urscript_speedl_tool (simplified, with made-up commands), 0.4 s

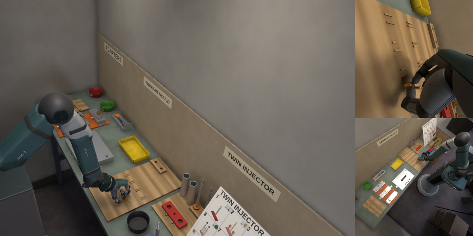R -117 1043 836, 32 93 -19, 50 0 86, 4, tips 18 33 106, 18 60 109, 6 44 65. Base. Camera 1069, 7 57 82, 99 -12 0

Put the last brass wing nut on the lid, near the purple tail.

speedl(in_tool([0.139, 0.058, -0.106, -0.14, 0.00, -0.35]), a=5)
rq_move(255)
set_thumb([0.000, 0.000, 0.000])
set_index([-0.001, -0.003, -0.003])
set_middle([0.000, 0.003, -0.004])
set_base([0.000, 0.000, 0.000])
